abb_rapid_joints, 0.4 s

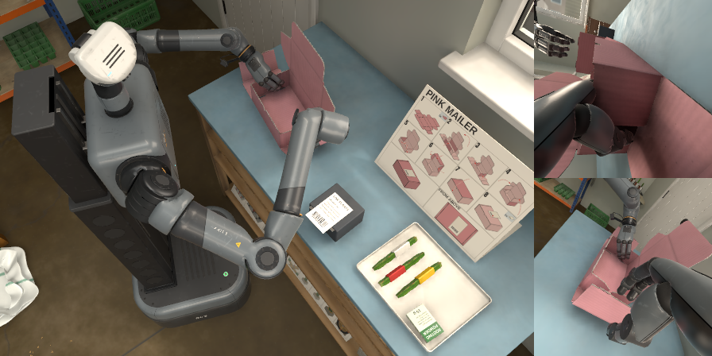R joints 49 46 -37 111 92 -75 -33, 517 -24 174, 4 8 -100, -7 99 8, 46, tips 17 17 123, 26 78 125, 6 80 124, -16 80 121. L joints -17 59 3 118 97 -46 -94, 489 322 26, 60 -6 -80, -9 99 -14, 0, tips 17 -38 123, 24 -52 125, 6 -54 124, -13 -55 120. Torso joints 566. Base. Camera 279 -788 1288, 6 51 -86, 97 -24 -7
T_ROB_R: MoveAbsJ [49.0,46.3,-37.4,111.0,92.2,-74.7,-33.4], vmax, fine, tool0;
T_ROB_R: g_MoveTo 46.0;
T_ROB_R: Set_thumb [16.6,16.6,123.4];
T_ROB_R: Set_index [26.4,78.4,124.9];
T_ROB_R: Set_middle [5.6,79.8,124.5];
T_ROB_R: Set_ring [-15.6,80.2,121.2];
T_ROB_L: MoveAbsJ [-17.2,59.4,3.1,117.9,97.1,-46.2,-93.9], vmax, fine, tool0;
T_ROB_L: g_MoveTo 0.0;
T_ROB_L: Set_thumb [16.7,-38.2,123.2];
T_ROB_L: Set_index [23.9,-51.9,124.9];
T_ROB_L: Set_middle [5.6,-53.6,124.5];
T_ROB_L: Set_ring [-13.3,-54.6,119.7];
Set_torso [566.3];
Set_base [0.0,0.0,0.0];

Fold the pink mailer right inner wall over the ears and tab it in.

T_ROB_R: MoveAbsJ [35.6,40.4,-27.9,94.2,108.4,-72.3,-71.2], vmax, fine, tool0;
T_ROB_R: g_MoveTo 49.9;
T_ROB_R: Set_thumb [16.4,13.6,123.5];
T_ROB_R: Set_index [26.4,80.0,124.8];
T_ROB_R: Set_middle [5.6,80.9,124.4];
T_ROB_R: Set_ring [-15.5,80.5,121.2];
T_ROB_L: MoveAbsJ [-17.1,59.0,2.6,117.3,97.2,-46.2,-94.4], vmax, fine, tool0;
T_ROB_L: Set_thumb [22.7,-54.9,117.0];
T_ROB_L: Set_index [22.8,-39.9,119.7];
T_ROB_L: Set_middle [5.6,-51.6,123.9];
T_ROB_L: Set_ring [-13.3,-53.6,119.8];
Set_base [-0.1,0.0,0.0];
